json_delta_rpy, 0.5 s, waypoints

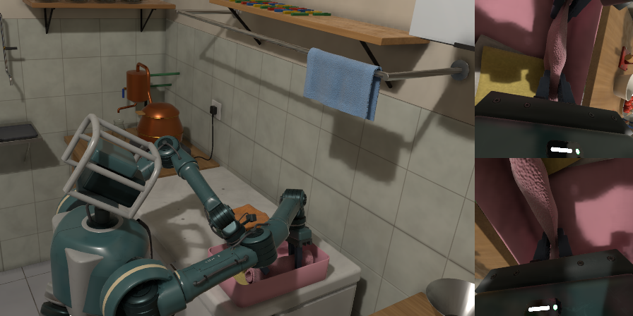R 597 -115 41, -2 -25 -97, 2 97 -25, 16. L 468 -116 59, 49 -41 -77, 0 -88 47, 16. Base. Camera -292 -1076 927, 51 77 -39, 85 -53 8

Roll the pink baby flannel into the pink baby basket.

{"right": {"position": {"x": 0.4, "y": 11.8, "z": -3.9}, "rotation": {"roll": 3.9, "pitch": -0.1, "yaw": 0.0}, "grip": 0.13}, "left": {"position": {"x": -0.4, "y": 12.9, "z": -3.4}, "rotation": {"roll": 3.9, "pitch": 0.0, "yaw": 0.0}, "grip": 0.13}, "base": {"forward": 0.0, "left": 0.2, "turn_left": 0.0}}
